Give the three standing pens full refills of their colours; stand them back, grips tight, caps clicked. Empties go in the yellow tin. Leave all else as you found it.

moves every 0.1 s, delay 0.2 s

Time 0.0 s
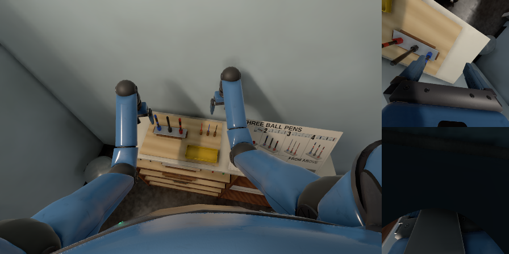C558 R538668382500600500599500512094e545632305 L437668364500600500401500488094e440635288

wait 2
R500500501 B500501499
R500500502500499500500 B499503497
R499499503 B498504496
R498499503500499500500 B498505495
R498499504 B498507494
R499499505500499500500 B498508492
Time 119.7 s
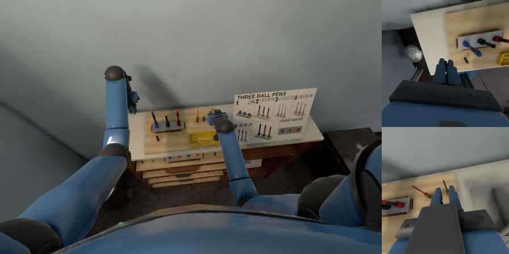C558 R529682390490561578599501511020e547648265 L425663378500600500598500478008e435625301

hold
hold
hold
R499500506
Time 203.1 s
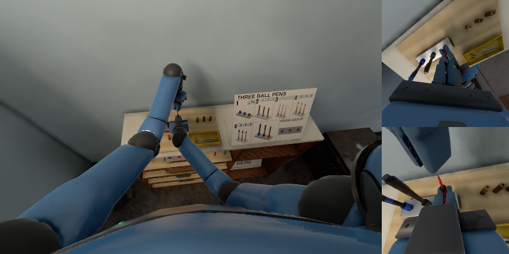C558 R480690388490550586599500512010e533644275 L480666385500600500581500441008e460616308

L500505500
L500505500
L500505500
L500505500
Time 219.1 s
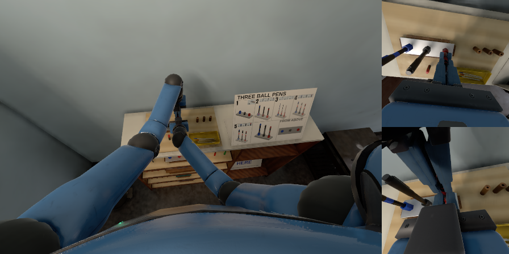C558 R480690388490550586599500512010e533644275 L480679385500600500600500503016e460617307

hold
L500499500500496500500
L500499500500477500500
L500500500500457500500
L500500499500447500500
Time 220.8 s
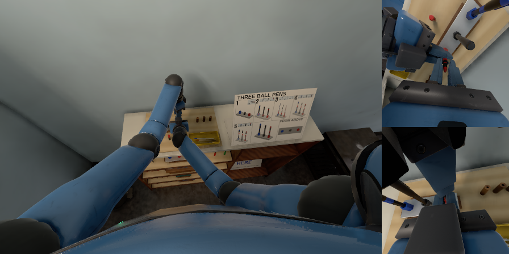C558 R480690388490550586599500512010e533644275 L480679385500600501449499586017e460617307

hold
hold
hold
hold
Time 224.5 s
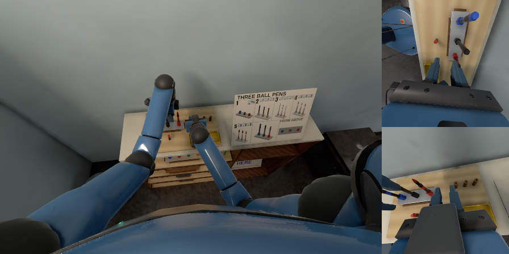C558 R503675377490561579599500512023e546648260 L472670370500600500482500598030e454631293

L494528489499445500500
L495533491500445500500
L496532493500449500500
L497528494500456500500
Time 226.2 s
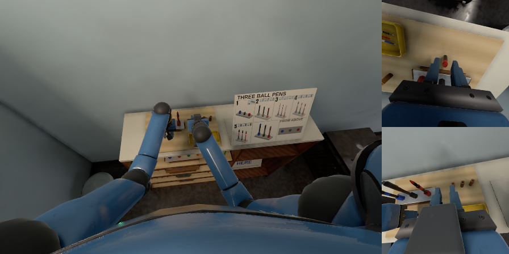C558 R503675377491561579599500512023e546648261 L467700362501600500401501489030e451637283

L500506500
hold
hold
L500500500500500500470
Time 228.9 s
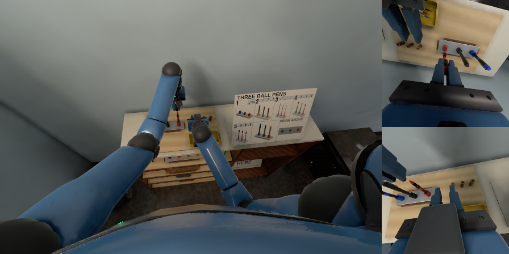C558 R503675377491561579599500512023e546648260 L480665384500600500401500489012e459617307

hold
hold
L500504500500500501500
L500508501499500501500
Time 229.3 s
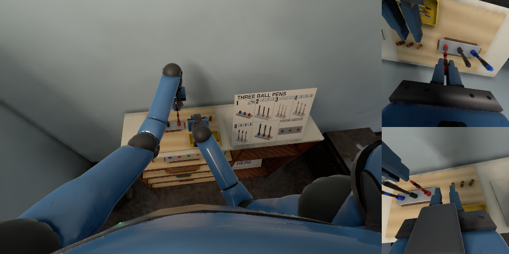C558 R504675377491561579599500512023e546648260 L480665384501600501401501489012e460617307

L500511501
L500514500
L500516500
L500517500
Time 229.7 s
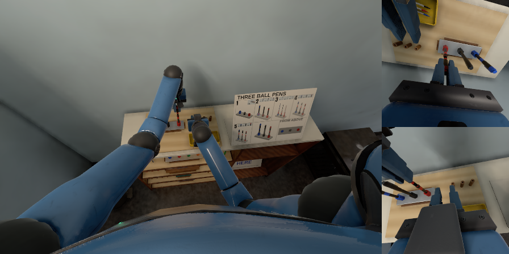C558 R504675377491561579599500512023e546648260 L480670385500600499401500489012e460616308

L500513500
L500509499
L500507500
L500506500
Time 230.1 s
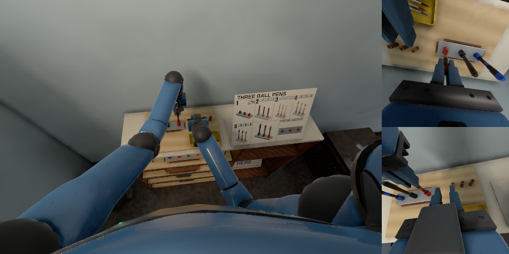C558 R504675377491561579599500512023e546648260 L480676385500600500401500489012e460617307

L500506500
L500508499
L500508499
hold
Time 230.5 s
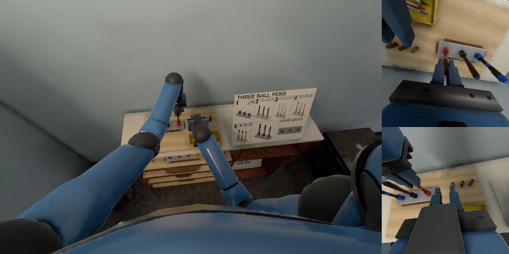C558 R504674377491561579599500512023e546648261 L480678386500600500401500489012e460616309

hold
L499505499
L499502499500500500528
hold
hold
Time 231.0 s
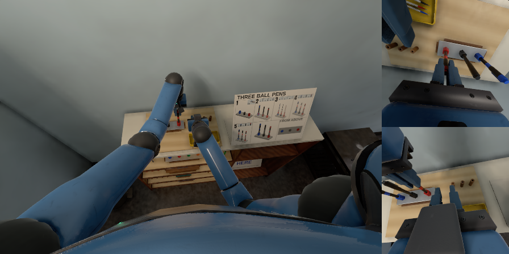C558 R504674377491561579599500512023e546648261 L480677385500600500401500489012e460617308

hold
hold
hold
R500499498499500500540 L500497499
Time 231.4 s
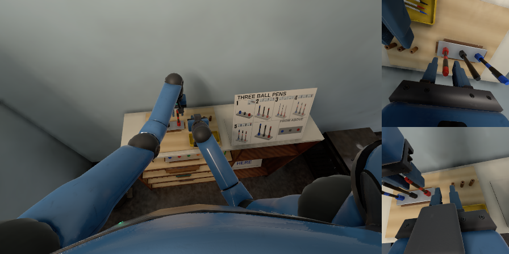C558 R504675377491561579599500512023e546648260 L480678385500600500401500489040e460617307

R503492492497500500540 L500487500
R505484485495500499540 L499476501502500500530
R507479480493500499540 L495466499504500501500
R508477477492500499534 L487464495505500501500
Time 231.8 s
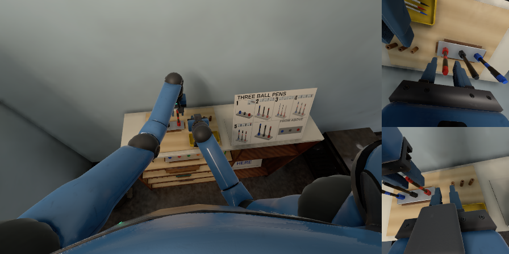C558 R504672375491563577599500512029e546648259 L480674385500600501401500489040e460618306

R507480480493500499500 L472476491505500501500
R504486487495500499500 L457491487504500501500
R502493494 L450499485504500500500
R500498499499500500500 L449500484504500500500
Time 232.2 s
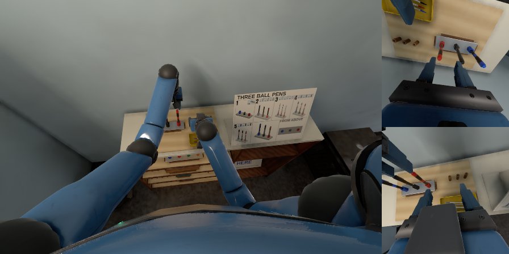C558 R507663366491571570599500512070e546648259 L471662382498600508401499489061e454625301

L450499484504500501500
L452498485504500501500
L457499486504500501500
L462499487504500501500
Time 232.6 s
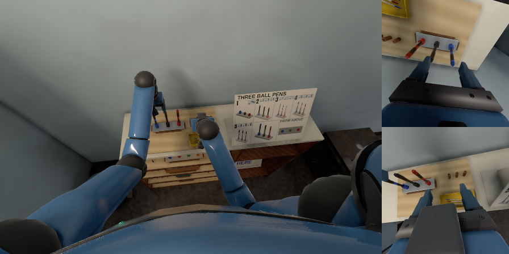C558 R508662365492572569599500512070e547648258 L449662375498599515401500489070e445633291

L471499491
L481500494501500501500
L491500498
L497500499
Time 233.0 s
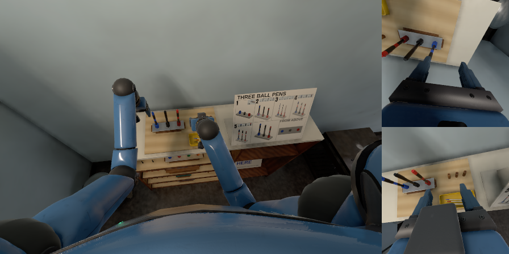C558 R508662365492572569599500512070e547648259 L434661371498598520401500489070e440636286

hold
hold
hold
hold
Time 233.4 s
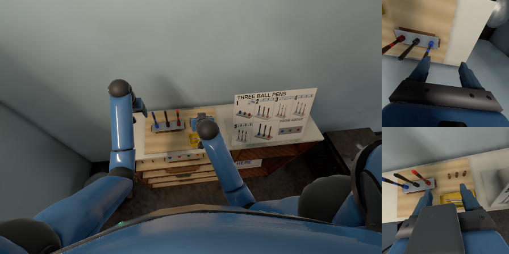C558 R508662365492572569599500512070e547648258 L433661370497598520401499489070e439636286

hold
hold
hold
hold
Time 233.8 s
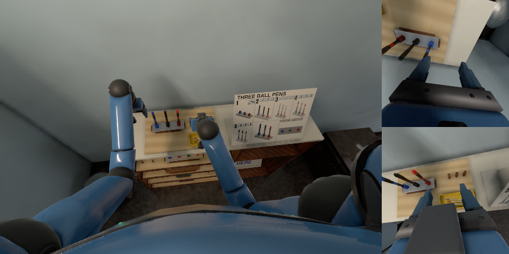C558 R508662365492572569599500512070e547648259 L433661370497598520401499489070e439636286

hold
hold
hold
hold
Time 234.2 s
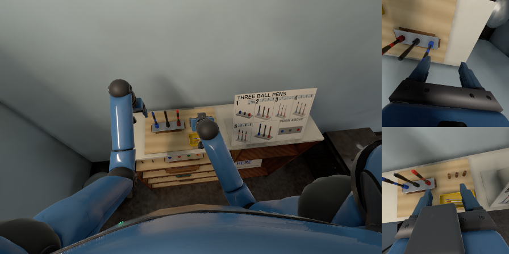C558 R508662365492572569599500512070e547648258 L433661370497598520401499489070e439636286

done
